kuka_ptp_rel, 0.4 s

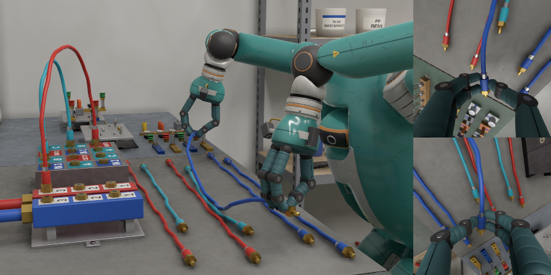R joints 108 71 -67 128 84 -95 95, 458 -182 106, 28 -12 -95, 92 -23 30, 8, tips 0 -14 144, 12 11 146, -12 11 146. L joints 70 117 -45 136 89 -74 74, 391 398 94, 25 18 -95, -86 -40 -30, 10, tips 0 18 143, 12 -10 145, -12 -7 145. Torso joints 404. Base. Camera 661 1282 395, -15 -97 -20, -99 16 0

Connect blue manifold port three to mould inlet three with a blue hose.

R: PTP_REL {A1 3.39, A2 -4.11, A3 1.83, A4 -1.93, A5 -5.41, A6 -1.64, A7 15.42}
R: GRIP(0.0)
L: PTP_REL {A1 2.37, A2 -3.19, A3 4.34, A4 -1.19, A5 -4.21, A6 -1.59, A7 15.40}
L: GRIP(0.0)
